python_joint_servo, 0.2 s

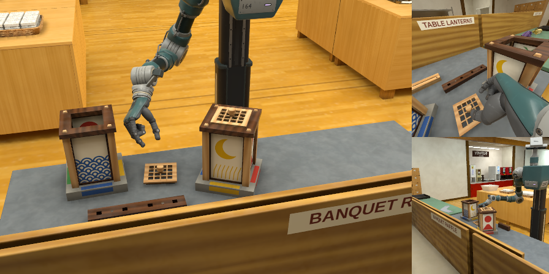R joints -27 13 36 115 36 -44 40, 382 -414 115, 54 34 -77, 56 -83 3, 28, tips 15 17 125, 15 76 125, 6 43 74, -10 40 66, -21 39 60. Torso joints 789. Base. Camera 1522 -504 800, -83 20 -51, 23 97 0
arm.servo_j([-0.478, 0.224, 0.625, 2.001, 0.621, -0.776, 0.703])
arm.gripper.move(0.028)
arm.move_thumb(0.015, 0.017, 0.125)
arm.move_index(0.015, 0.076, 0.125)
arm.move_middle(0.006, 0.043, 0.074)
arm.move_ring(-0.010, 0.040, 0.066)
arm.move_little(-0.021, 0.039, 0.060)
torso.move(0.789)
base.move(0.000, 0.000, 0.000)

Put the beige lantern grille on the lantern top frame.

arm.servo_j([-0.450, 0.215, 0.559, 1.911, 0.575, -0.688, 0.703])
arm.move_thumb(0.015, 0.018, 0.125)
arm.move_index(0.015, 0.077, 0.125)
arm.move_middle(0.006, 0.044, 0.074)
arm.move_little(-0.021, 0.039, 0.059)
